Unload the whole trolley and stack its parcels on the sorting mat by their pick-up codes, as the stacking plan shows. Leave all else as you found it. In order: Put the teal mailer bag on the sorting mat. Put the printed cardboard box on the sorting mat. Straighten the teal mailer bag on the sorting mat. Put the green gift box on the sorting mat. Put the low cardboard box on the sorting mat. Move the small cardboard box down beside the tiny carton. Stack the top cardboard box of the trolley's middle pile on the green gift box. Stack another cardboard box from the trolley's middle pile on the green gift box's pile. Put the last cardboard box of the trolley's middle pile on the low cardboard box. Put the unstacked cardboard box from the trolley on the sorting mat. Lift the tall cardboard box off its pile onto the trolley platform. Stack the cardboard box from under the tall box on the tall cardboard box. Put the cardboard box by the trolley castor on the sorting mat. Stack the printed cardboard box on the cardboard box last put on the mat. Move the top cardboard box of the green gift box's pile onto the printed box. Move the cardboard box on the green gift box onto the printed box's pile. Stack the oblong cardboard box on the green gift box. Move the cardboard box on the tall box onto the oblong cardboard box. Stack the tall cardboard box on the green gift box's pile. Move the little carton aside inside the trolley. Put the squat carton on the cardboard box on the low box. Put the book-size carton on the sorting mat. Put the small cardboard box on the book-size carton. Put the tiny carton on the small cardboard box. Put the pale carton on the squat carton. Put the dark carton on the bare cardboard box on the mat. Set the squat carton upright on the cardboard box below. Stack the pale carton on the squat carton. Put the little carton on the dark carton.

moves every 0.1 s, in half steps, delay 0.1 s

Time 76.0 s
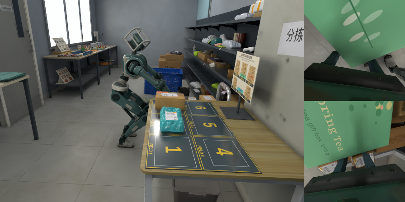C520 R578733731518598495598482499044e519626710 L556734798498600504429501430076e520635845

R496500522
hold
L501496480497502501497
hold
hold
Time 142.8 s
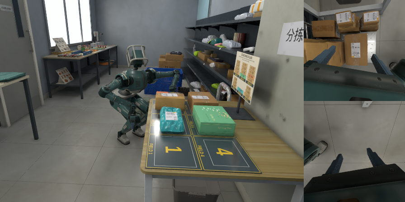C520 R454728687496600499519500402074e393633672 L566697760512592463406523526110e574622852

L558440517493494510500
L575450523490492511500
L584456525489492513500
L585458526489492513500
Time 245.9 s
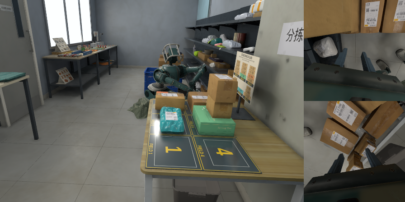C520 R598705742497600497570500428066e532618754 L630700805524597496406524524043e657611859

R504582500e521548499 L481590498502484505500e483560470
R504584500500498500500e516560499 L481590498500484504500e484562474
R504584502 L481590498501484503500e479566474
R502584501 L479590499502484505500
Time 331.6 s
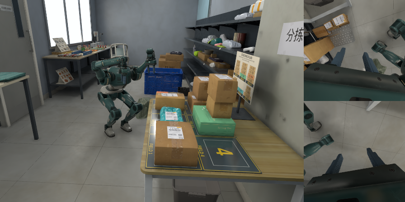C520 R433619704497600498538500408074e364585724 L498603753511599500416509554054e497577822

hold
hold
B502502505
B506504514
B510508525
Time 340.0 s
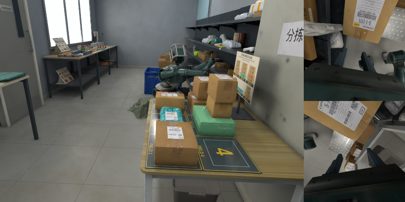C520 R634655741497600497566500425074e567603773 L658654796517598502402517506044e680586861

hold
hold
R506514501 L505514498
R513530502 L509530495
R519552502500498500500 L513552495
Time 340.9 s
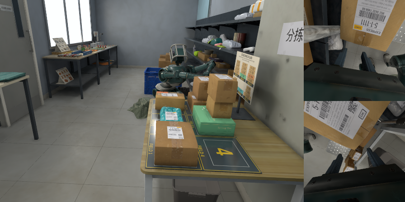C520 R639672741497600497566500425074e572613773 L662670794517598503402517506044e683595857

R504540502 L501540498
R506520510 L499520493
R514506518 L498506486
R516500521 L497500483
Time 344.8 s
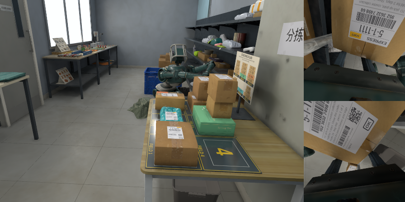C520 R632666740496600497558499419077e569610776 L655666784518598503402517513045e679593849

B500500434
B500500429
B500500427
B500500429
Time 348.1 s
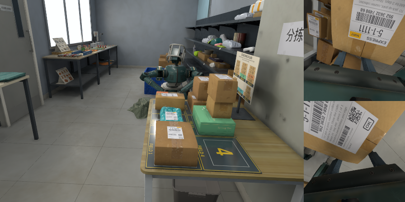C520 R535722781496600503435500424077e477626801 L583720769507598484489517598045e637622795

R507564528497514496500e495558506 L456566517500522504500e479570501
R511564510 L464566514500514504500e482568505
R514564498497500496500 L472566513e485572508
R519560493 L476564513e484566510
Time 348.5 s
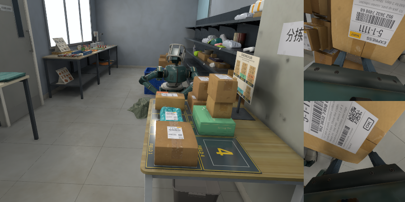C520 R533739789496600504426500433077e477639803 L578737771505598482503518598045e633640796

R520554492 L476560513e487562514
R519544489 L477550511e490558515
R520536490 L476540513e489544513
R521526488 L477530511
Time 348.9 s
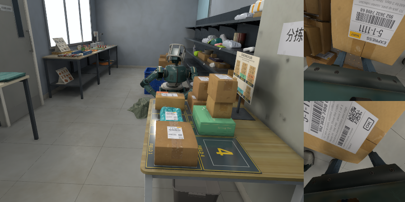C520 R533752789496600504426500433077e481647802 L578750771505598482502518598045e632652799

R521516488e511524501 L474520512
R521506488e505520504 L475510510
R520500490497498496500e503514504 L474506512
Re504508500
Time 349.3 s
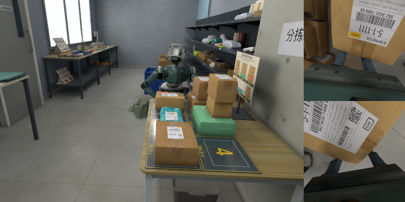C520 R533757789496600503425499433077e481651803 L578755770505598482502518598045e631655800

R518498491
hold
hold
R513498495499498497510 L481498513
R506498501499498497508 L489498510
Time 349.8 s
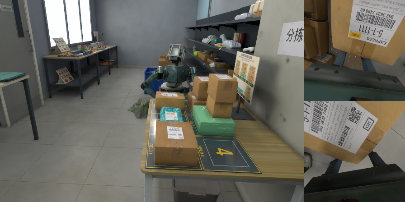C520 R533757789496600503425499433077e481651803 L578755770505598482502518598045e631655800

R494498508 L498498508
R483498512 L513498500
R480498515 L522498495
R483496512 L522498495
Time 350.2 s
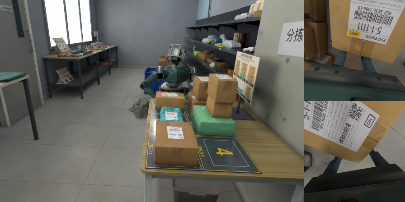C520 R531756791497600503426500433085e478651805 L578755771503598482504518598044e633654800

R488486506500498500500 L512486499
R496472498500496500500 L505472498500498500500
R505456485500492500500 L504456500500492500500
R509448471500486500500 L508446502500484500500
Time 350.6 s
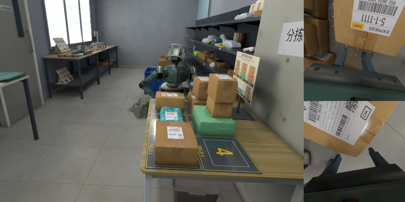C520 R529753792497600502427500432085e475649806 L581752771503598482503518598044e636652799

R515442459500476500500 L514442502500476500500e522454491
R520440445500468500500 L518440504500470500500
R521442437500466500500 L521442503501466498500
R522444435502464501500e526466477 L521444503503464499500
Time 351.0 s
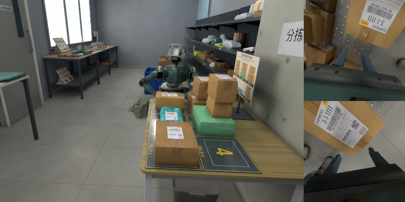C520 R533739781497600502442500418085e477640802 L585738772506598483484518597044e642641797

R523444433500464500500e528468478 L522446504502462501500
R525444430500462500500e530470479 L522444506500462500500
R524446432500462500500e532472480 L522446506500464500500
R526444433500462500500 L520446505500464500500
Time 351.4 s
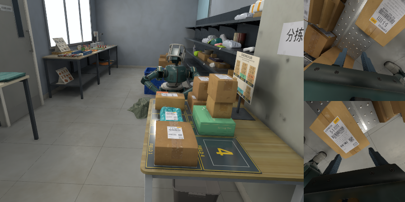C520 R537728768496600501464500407085e482634799 L589727773510598485460518590044e647636797

R524444432500464500500 L522444506500462500500
R524446432500464500500 L522444504501462498500e521464503
R524444432498462499500 L520446505503464499500e520464505
R523444433498462499500 L520446505502464501500e522470506
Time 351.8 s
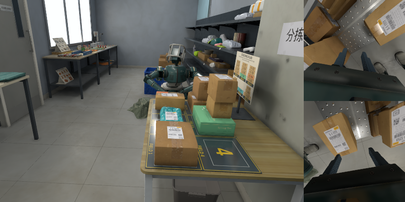C520 R543716753496600501491500400085e490630795 L594715774514598488436518575044e652629797

R522452440500466500500 L520452505500466500500e517472506
R522458446500472500500 L516458503500472500500
R515466460500480500500 L512468503501480498500
R509476473498486499500 L508476502500486500500
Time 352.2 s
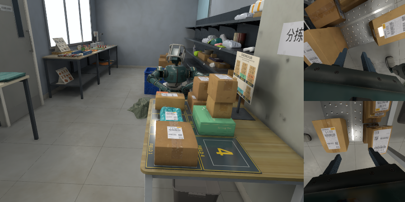C520 R548704739497600500518501402085e500627791 L598703775516598493419517556044e657622799

R502492486498492499500 L504490502500492500500
hold
hold
hold
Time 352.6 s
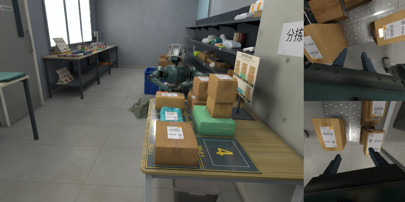C520 R549702736497600499523500403085e501627791 L599701775517598494416518551044e657621799

R500500500 L500500500
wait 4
B500500504
B501502513
B503504527
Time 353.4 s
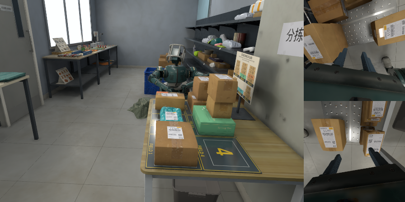C520 R551702736497600499525500403085e503627790 L601701776517598494415518550044e659621800

R503500499 B505505541
B506507554
R500500500 B506508562
B506509568
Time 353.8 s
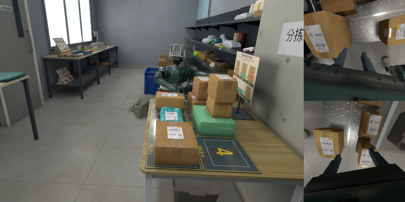C520 R577702732497600499539500408085e521627778 L620701779517598496409518536044e673621812

B507509573
B507509573
B507509568
B506508563
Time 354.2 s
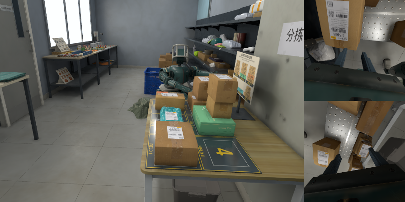C520 R610702732497600498556500417085e543627768 L643701787518598500403517518044e687621827

B505507555
B504506544
B503504530
R500500500500500500500 B502502516
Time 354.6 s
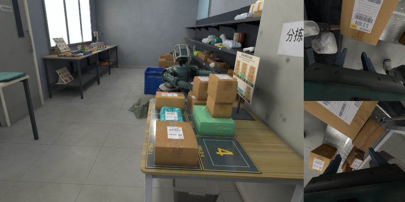C520 R636702738498600498568500427085e566627762 L660701796517598503402517503044e698621845

hold
hold
hold
hold
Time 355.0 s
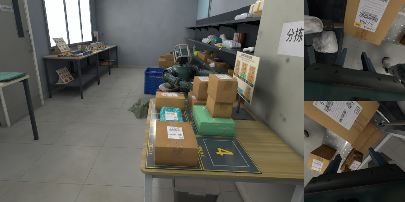C520 R638702738497600498570500428085e570627761 L662701798518598503402518501044e700621848

hold
R501514503500502500493 L503514499500502500500
R503530508500504500500 L508530497500504500500
R505552513500506500500 L511552496500506500500
R506568514500508500497 L512568494500508500500
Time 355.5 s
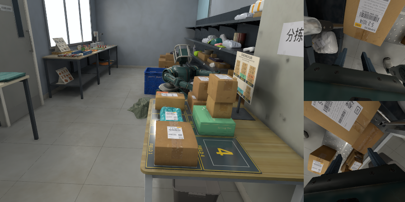C520 R639705739498600498569500427078e571629762 L662704797518598503402518503044e700623848

R505578513500508500500 L511576496500508500500
R505574509 L508572497500506500500e491538491
R502558505500502500500 L505558498e489530490
R501538503 L502538496
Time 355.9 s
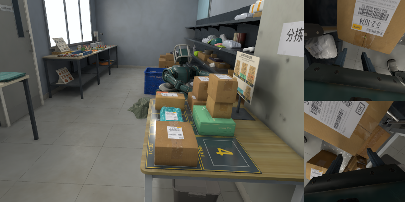C520 R640723742497600498565500424075e575640764 L665721796518598502402517508044e698633846

R507518508 L497520492
R514506518 L496506485
R518500522 L496500480
R516500521e515494505 L496498480
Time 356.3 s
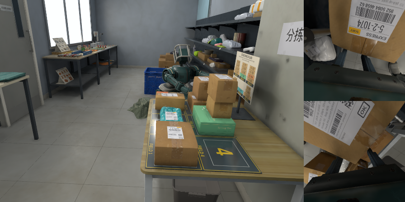C520 R641726744497600498565500424075e576641765 L664725794518598502402517508044e696635844

R515500520 L495500482
R517500524 L495498478
R516500526503496499500
L494498480
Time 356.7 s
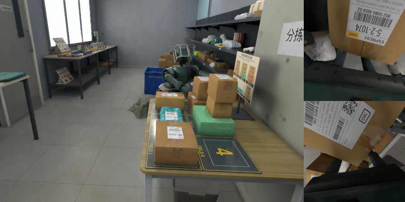C520 R643726745497600497562499422077e578641766 L664725793518598504402518508044e695636843

R514500527
R514500527503490499507
R514498527503490499504
R514496527 L494494480
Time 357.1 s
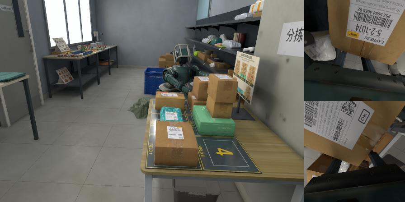C520 R643726745496600496561499421078e579641766 L664725793518598504402518507044e695636843

R514492527 L494490480
R514486527 L494484480
R514482527 L494480480
R514482527 L493476479
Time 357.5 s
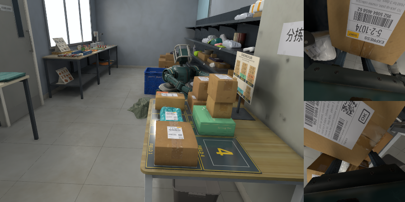C520 R643725745496600496562499421077e578640765 L664724793518598504402517508044e695636843

R514486527505492498504 L493478479
L494482480
hold
R514496527504492497500
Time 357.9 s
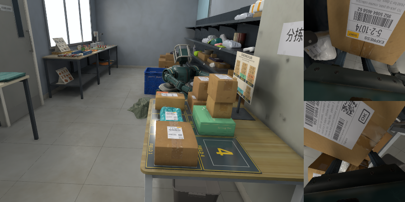C520 R643723745496600496562500421077e578639765 L664723793518598504402517508044e696635843

hold
R514496527
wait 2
R506488529504494497500 L490480480496504500500
R496480531504498497500 L485474480496508500500
R476476535504506497500 L477468478494516499500
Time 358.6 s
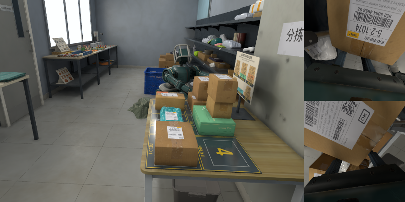C520 R641722745496600496560499420077e576637764 L664721793518598504402517510044e696634843

R460474541504512497500 L467466480495522502500
R440474547505520498500e433468477 L458464477495530502500
R427474549504526497500e421464480 L450466474495536502500e478474476
R422476551504528497500e417468484 L444466473495538502500e475474474
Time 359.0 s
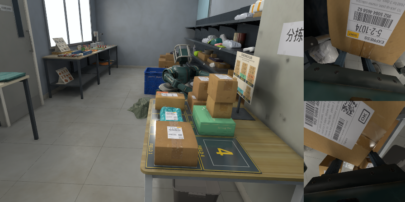C520 R626717750496600497543499410077e560631759 L658717792518598500406517529044e694631842

R426476553504528497500e420472490 L442468472495538502500e476482477
R435478551504526497500 L444470473495534502500
R447478546502520496500 L448472475495530502500
R464480538501514498500 L454476476496524503500
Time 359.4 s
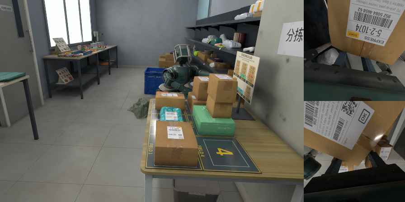C520 R611714756496600499522500402077e546627758 L650713790518598496415518549044e691628839

R481484531501508498500 L463480480496516503500
R499490524 L473484483496510503500
hold
R517494515502492496500
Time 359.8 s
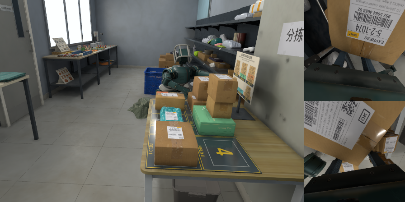C520 R604713759495600499512500401076e538626758 L647712789518598495420517558044e689628837

hold
R517492515
B500500499
B499500491
B498500477
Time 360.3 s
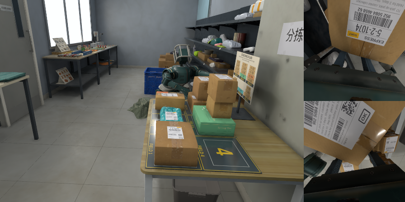C520 R604713759495600500512500401076e537626759 L647711789517598495420517558044e688628836

B496500461
B495499448
L479490488 B494499439
B493500432
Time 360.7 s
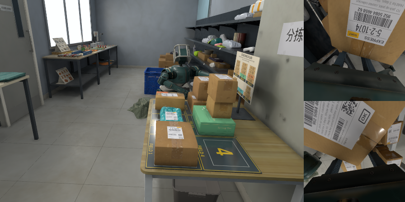C520 R587713759495600500499500400076e519626769 L634711783517598492428517568044e680628823

B493500432
B493500434
B494500442
B495500453
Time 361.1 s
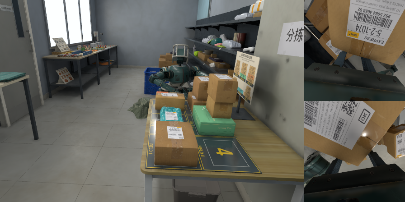C520 R561713764495600501479500402076e497626787 L612712778515598489444517581044e666628809

B497499468
B499499483
hold
hold
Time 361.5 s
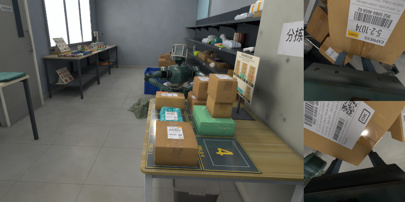C520 R551713767495600502471500404076e491626794 L602712777514598488451517585044e660628804

hold
hold
hold
R515492516499498497500 L471490495496506505500
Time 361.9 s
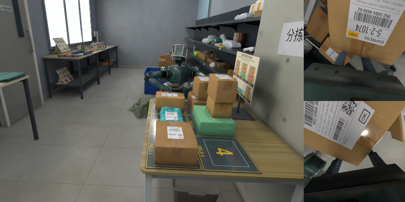C520 R551713767495600502471500404076e491626794 L603712777514598488450517585044e661628804

R506492525499504497500 L463490493496512505500
R495494533500510496500 L452492493497520505500
R486494542500516496500 L444494493497526505500
R478496550498522495500 L433494492498532504500
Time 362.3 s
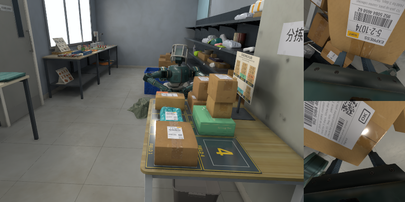C520 R546713773495600502459500409076e485626797 L598712776512598486462517591044e658628804

R476496555498526495500 L427492491498536504500
R476496555499528497500 L422494491497538505500
R480496550499526497500 L422496496497536505500
R486500542499522497500 L426500498499532506500
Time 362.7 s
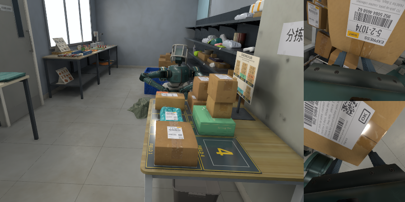C520 R536714784496600503436499423076e474627807 L587713774508598483487518598044e649631803

R492504534497518496500 L431504500499526506500
R500512522497510496500 L443510504499518506500
R508516511497502496500e504502497 L454514507499512506500e465508499
R515516501 L463516507e471506500
